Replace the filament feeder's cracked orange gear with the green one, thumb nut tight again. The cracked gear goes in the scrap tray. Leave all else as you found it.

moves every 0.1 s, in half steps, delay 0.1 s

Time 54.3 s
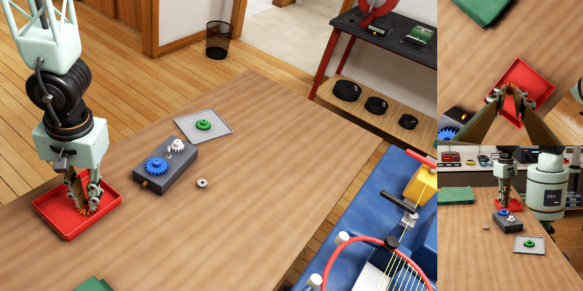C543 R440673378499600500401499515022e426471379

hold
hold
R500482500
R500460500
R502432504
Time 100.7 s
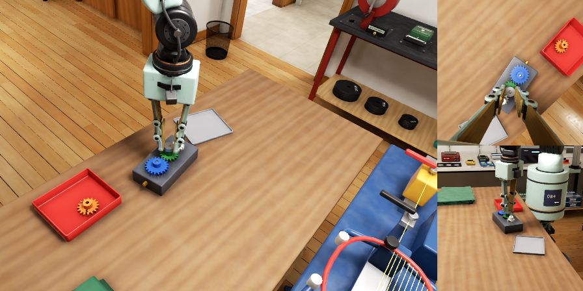C543 R487657418500600500401500516027e426472407

R500500500500580500500
R500500500500580500500
R500500500500582500500
R500500500500582500500
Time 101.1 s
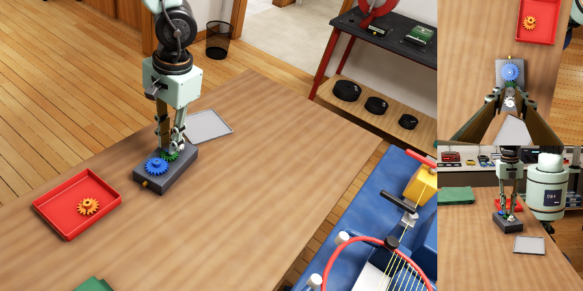C543 R487657418500600500428500570027e426472407

R500500500500582500500
R500500500500582500500
R500500500500582500500
R500500500500582500500
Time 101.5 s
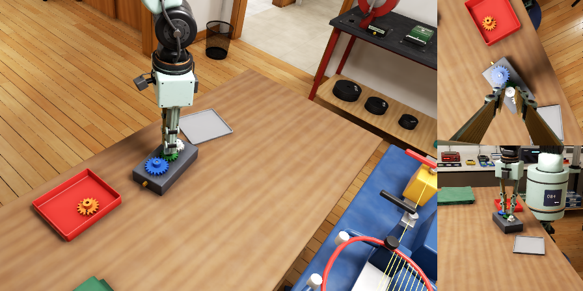C543 R487657418500600500482500598027e426472407

R500500500500580500500
R500500500500580500500
R500500500500582500500
R500500500500582500500
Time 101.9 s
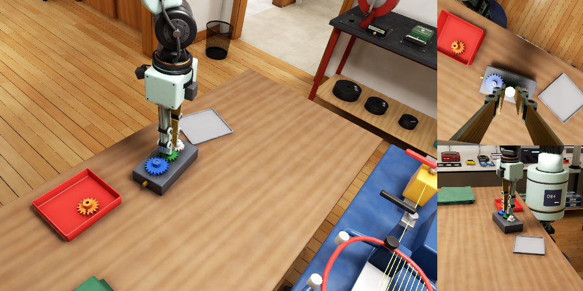C543 R487657419500600500542500591027e426472407

R500500500500582500500
R500500500500582500500
R500500498500582500500
R500500498500582500500
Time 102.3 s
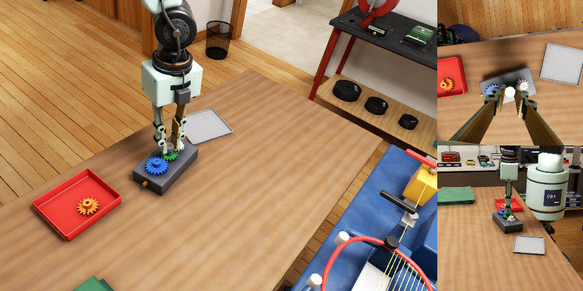C543 R487657419500600500583500556027e426472407

R500500500500580500500
R500500500500580500500
R500500500500582500500
R500500498500582500500
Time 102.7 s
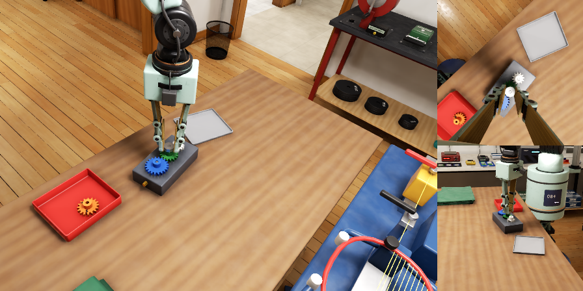C543 R487657419500600500600500491027e426472407

R500500498500582500500
R500500498500582500500
R500500500500582500500
R500500500500582500500
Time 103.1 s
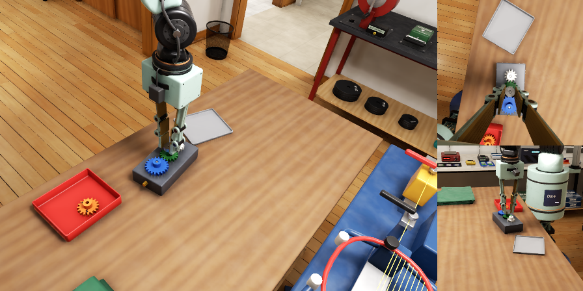C543 R487657419500600500581500441027e426472407

R500500500500564500500
R500500500500530500500
hold
hold
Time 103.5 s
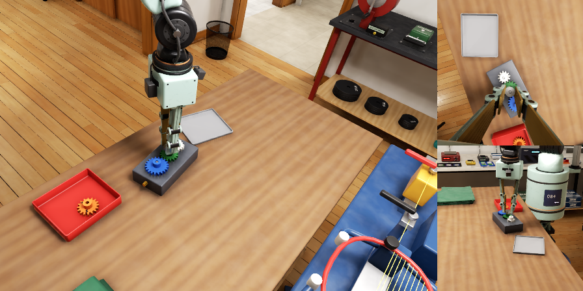C543 R487657419500600500541500409027e426472407

R500500500500500500511
hold
hold
hold
R500500500500494500500
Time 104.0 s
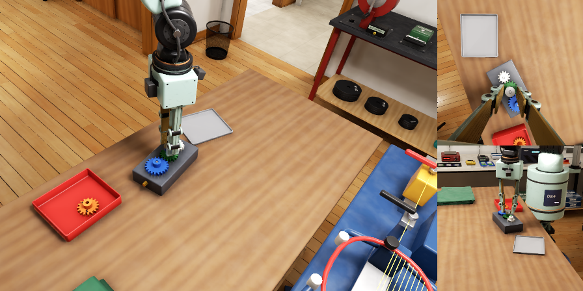C543 R487657419500600500540500409038e426472407

R500500500500466500500
R500500500500436500500
R500500500500422500500
R500500500500420500500
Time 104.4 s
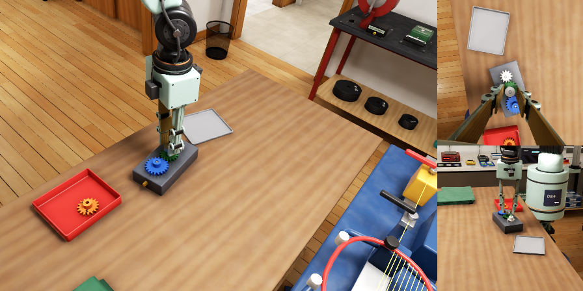C543 R487657419500600500561500421038e426472407

R500500500500420500500
R500500500500420500500
R500500500500420500500
R500500500500420500500
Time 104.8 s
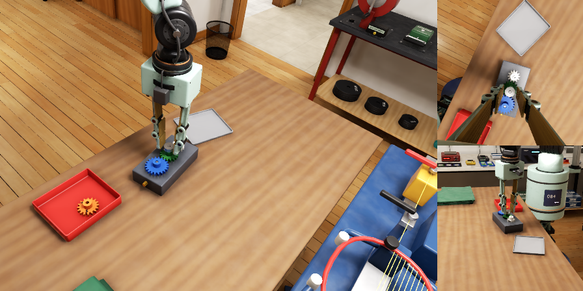C543 R487657419500600500595500470038e426472407

R500500500500420500500
R500500500500420500500
R500500498500420500500
R500500498500420500500
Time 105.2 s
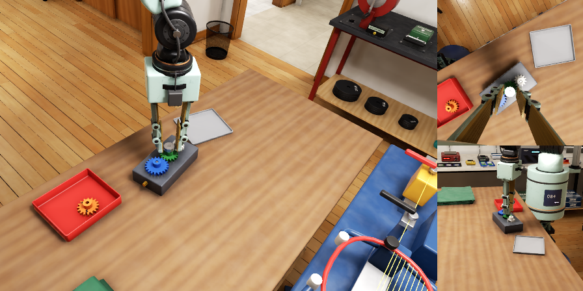C543 R487657419500600500597500522038e426472407

R500500500500420500500
R500500502500420500500
R500500500500420500500
R500500500498420500500
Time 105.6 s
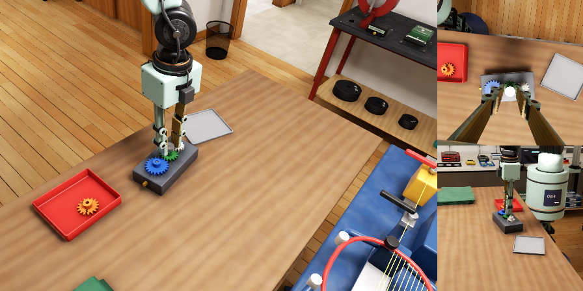C543 R487657419500600500567500574038e426472407

R500500500498420500500
R500500500500420500500
R500500498500420500500
R500500500500422500500
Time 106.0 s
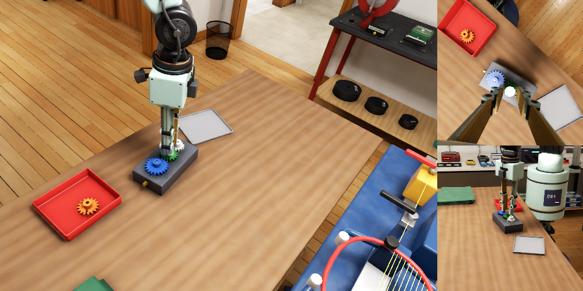C543 R487657419500600500506500600038e426472407

R500500502500422500500
R500500500500420500500
R500500500500420500500
R500500500500420500500
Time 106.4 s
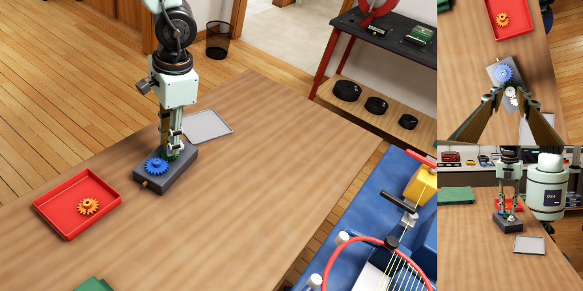C543 R487657418500600500449500586038e426472407

R500502500500420500500
R500500500500426500500
R500500500500454500500
R500500500500484500500
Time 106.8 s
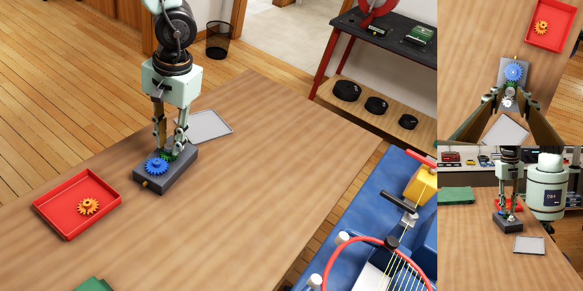C543 R487657419500600500410500543038e426472407

hold
R500500500500500500462
hold
hold
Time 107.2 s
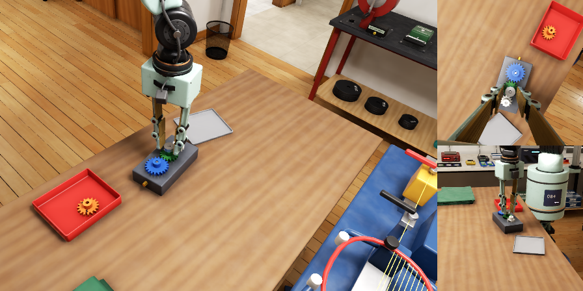C543 R487657419500600500407500536038e426472407

hold
hold
hold
R500500500500506500500
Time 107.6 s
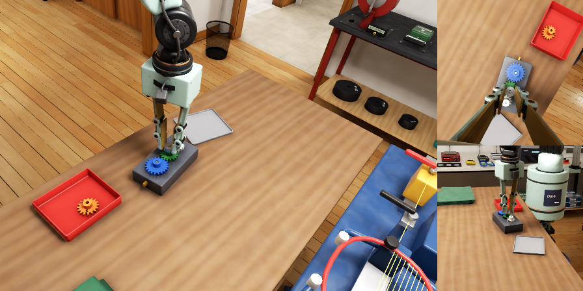C543 R487657419500600500407500536027e426472407

R500500500500534500500
R500500500500564500500
R500500500500580500500
R500500500500582500500
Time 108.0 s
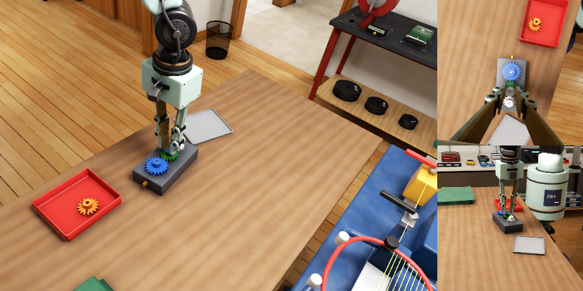C543 R487657419500600500418500557027e426472407

R500500500500580500500
R500500500500580500500
R500500500500580500500
R500500500500580500500
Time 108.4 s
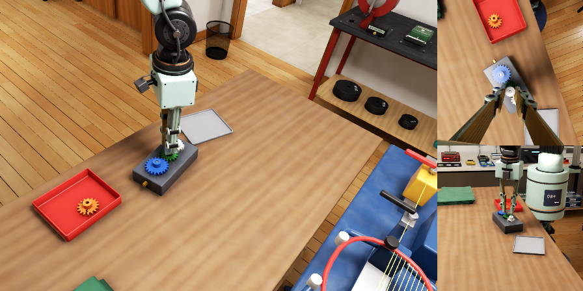C543 R487657419500600500473500596027e426472407

R500500500500582500500
R500500500500582500500
R500500500500580500500
R500500500500580500500
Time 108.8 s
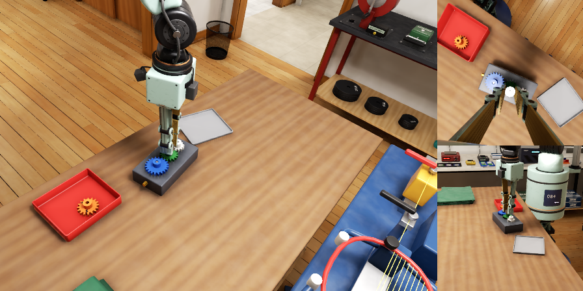C543 R487657419500600500533500594027e426472407

R500500500500580500500
R500500500500580500500
R500500500500580500500
R500500500500582500500
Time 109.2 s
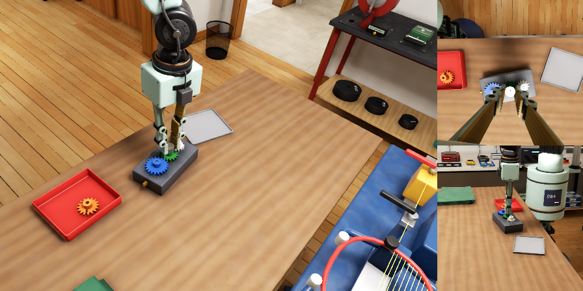C543 R487657418500600500576500565027e426472407

R500500500500582500500
R500500500500578500500
R500500500500566500500
R500500500500554500500
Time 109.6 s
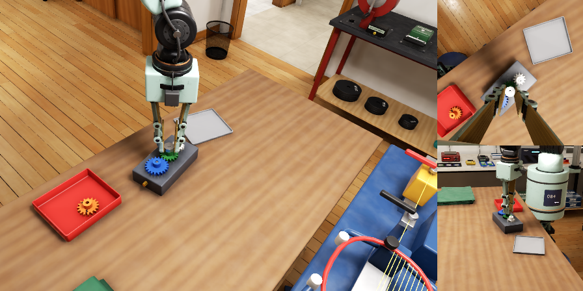C543 R487657418500600500600500504027e426472407

R500500500500548500500
R500500500500546500500
R500500500500548500500
R500500500500546500500
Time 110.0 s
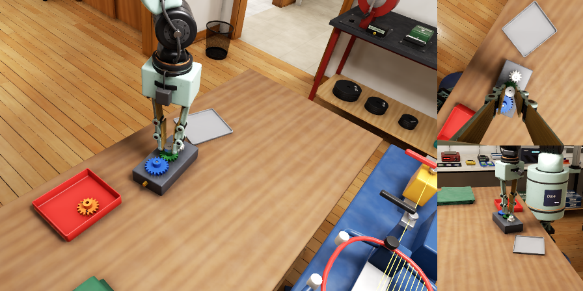C543 R487657419500600500595500469027e426472407

R500500500500530500500
hold
hold
R500500500500504500512
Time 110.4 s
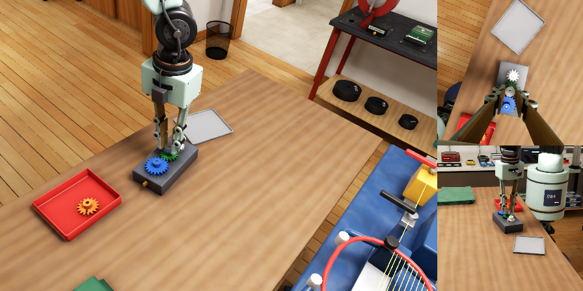C543 R487657419500600500589500455028e426472407

hold
hold
hold
R500498500
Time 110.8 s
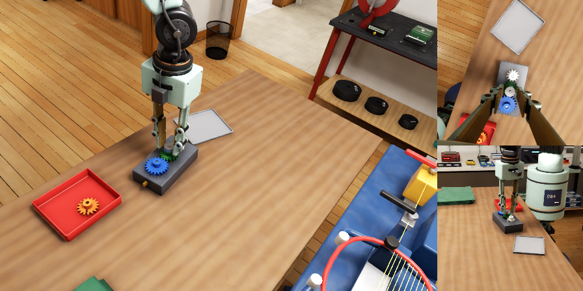C543 R487657419500600500589500453040e426472407

R500482500
R500462500500500500530
R500436500
R502418500
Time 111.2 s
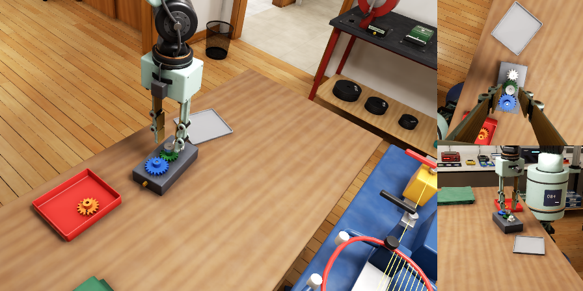C543 R487652418500600500588500453056e423470406

R500412500
R498418500
R500438500
R500458500
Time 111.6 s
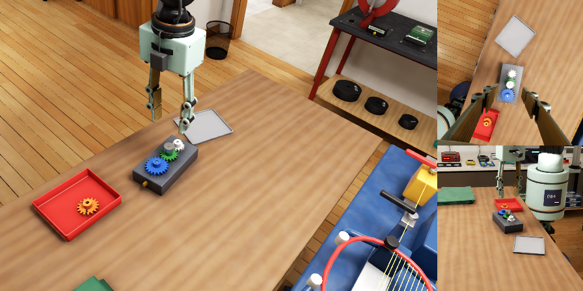C543 R487636418501600500588499453070e411461404

R502480500
hold
hold
hold
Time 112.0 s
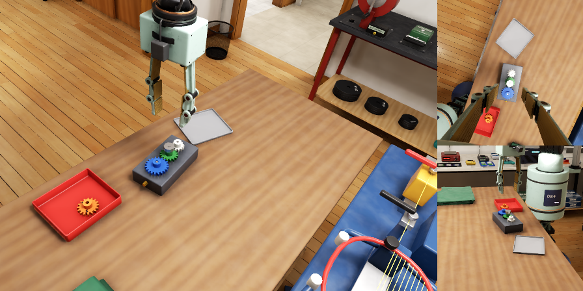C543 R487630419500600500588500453070e407459403

hold
hold
hold
hold
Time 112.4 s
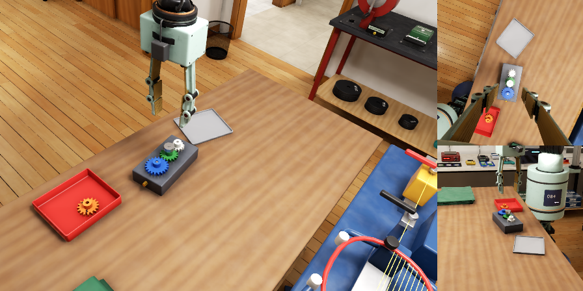C543 R487630419500600500588500453070e408459403

hold
hold
hold
hold
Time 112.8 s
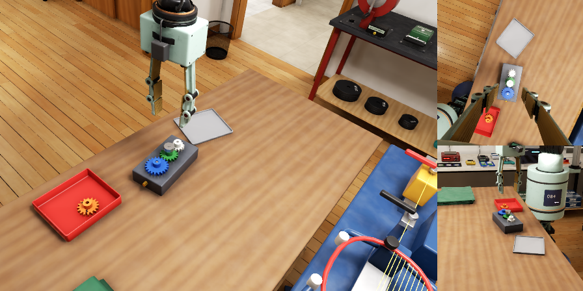C543 R487630419500600500588500453070e408459403

done
